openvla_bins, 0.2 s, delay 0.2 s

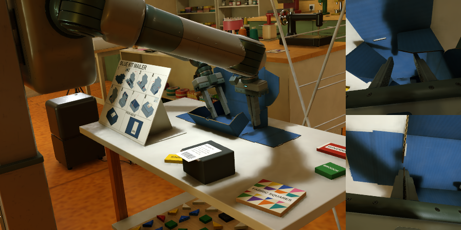R 313 25 1469, 21 91 35, -54 -20 82, 3. L 197 -7 1603, 35 92 -16, 84 -23 49, 56. Base. Camera 516, -10 -95 -29

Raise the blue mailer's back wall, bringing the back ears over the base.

128 128 128 128 128 128 8 112 113 129 147 122 140 112 128 128 128
